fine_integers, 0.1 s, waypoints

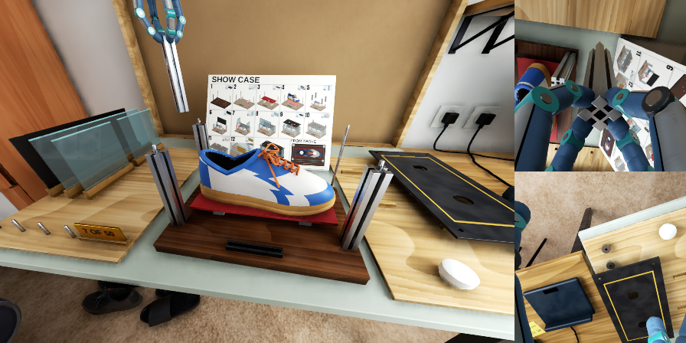R 362 -334 312, 1 0 -100, 69 73 1, 126, tips 0 -71 123, 96 0 108, 0 71 123, -96 0 109. L 489 441 345, 0 0 -100, 29 96 0, 16, tips 0 14 123, 15 0 122, 0 -15 122, -15 0 122. Base. Head 28 32. Camera 156 42 292, 76 39 -52, 46 -89 0
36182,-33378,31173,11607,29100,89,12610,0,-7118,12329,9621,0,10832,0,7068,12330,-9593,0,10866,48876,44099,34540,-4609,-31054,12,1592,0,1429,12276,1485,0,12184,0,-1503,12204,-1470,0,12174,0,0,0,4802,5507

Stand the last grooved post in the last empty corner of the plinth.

36179,-33439,31090,11724,29055,77,12540,0,-7123,12327,9581,0,10863,0,7060,12336,-9533,0,10941,49874,37854,35540,-6758,-30633,11,184,0,-652,10903,-919,400,10680,0,703,10899,1025,400,10486,-60,0,-1,4776,5503
